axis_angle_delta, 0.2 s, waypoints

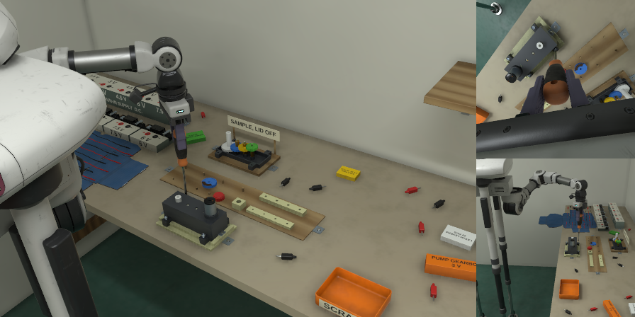R 671 37 213, -1 -1 -100, 63 78 -2, 31. Camera -229 -677 892, 72 44 -55, 49 -87 -6

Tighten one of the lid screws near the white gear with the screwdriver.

position: 0.0 0.1 0.0; rotation: 0.01 0.00 1.00 30.5; gripper: 2.2
